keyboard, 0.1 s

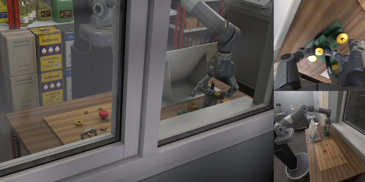R 389 692 1459, 0 100 0, -93 0 38, 22, tips 0 -24 157, 30 101 174, 0 21 160, -30 103 174. Base. Camera 1641, 2 43 90, 100 -6 0

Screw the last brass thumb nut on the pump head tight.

> f1 s1 e3 x14 thumb 0 -4 1 index 0 2 0 middle 0 6 3 ring 0 -2 2
